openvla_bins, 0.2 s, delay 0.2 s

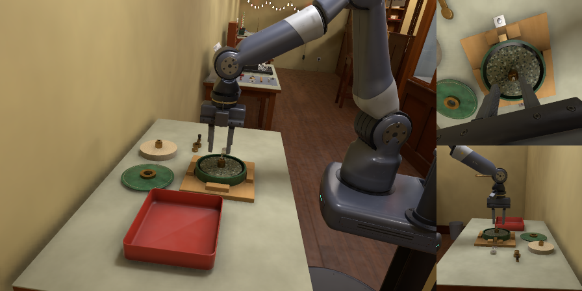R 3 6 824, -9 91 41, 99 12 -4, 36. Base. Camera 440, 8 -91 -41

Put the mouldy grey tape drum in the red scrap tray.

127 139 133 128 128 128 84 128 128 128
